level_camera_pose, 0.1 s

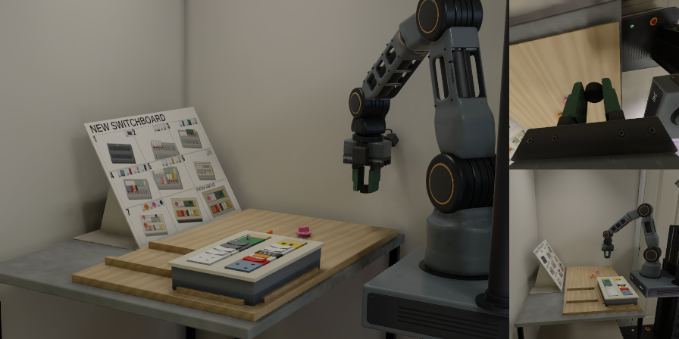R 256 379 1881, 0 100 1, 86 1 -51, 25. Base. Camera 504, 0 18 98, 100 -1 0
R564595720500600501586501449025 B500500500

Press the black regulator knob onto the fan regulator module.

R555594710500600500586500449001
